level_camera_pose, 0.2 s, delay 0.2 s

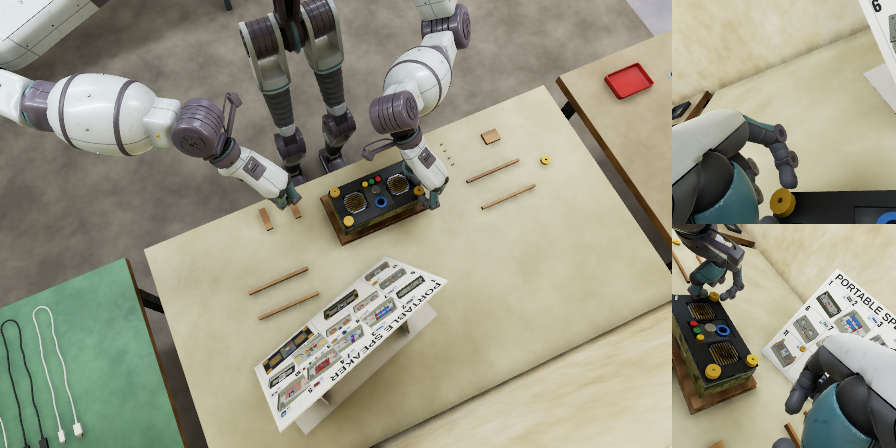R -152 993 395, 0 100 1, 85 1 -53, 15, tips 24 34 133, 26 83 135, 9 55 92. L 197 1110 449, 2 100 -2, -81 2 59, 5, tips 9 -40 133, 41 -76 136, 8 -55 90. Base. Camera 1185, -1 95 31, 100 1 0
R462748349500600501585501447015t500500500i500500500m500500500 L549778362502600498419502559005t500500500i500500500m500500500 B500500500

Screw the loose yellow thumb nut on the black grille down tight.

R462748349500600500585500447014i501500500 L549777362502600498419502559013t516504499i486496500m500500499
